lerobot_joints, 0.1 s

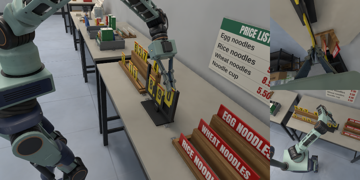R joints -116 -53 -127 95 -84 82 131, 432 -414 1009, -23 -61 -76, 93 -37 1, 4. Torso joints 410. Base. Camera -93 -750 1377, 59 60 -54, 74 -67 5
{"j1.pos": -116.4, "j2.pos": -52.5, "j3.pos": -126.6, "j4.pos": 95.5, "j5.pos": -84.4, "j6.pos": 81.8, "j7.pos": 131.3, "grip.pos": 3, "t1.pos": 409.6, "forward.pos": 0.0, "left.pos": 0.0, "turn_left.pos": 0.0}

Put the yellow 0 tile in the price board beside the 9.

{"j1.pos": -116.5, "j2.pos": -56.0, "j3.pos": -126.6, "j4.pos": 95.7, "j5.pos": -87.5, "j6.pos": 81.9, "j7.pos": 133.7, "grip.pos": 0, "t1.pos": 410.1, "forward.pos": -0.1, "left.pos": 0.1, "turn_left.pos": 0.0}
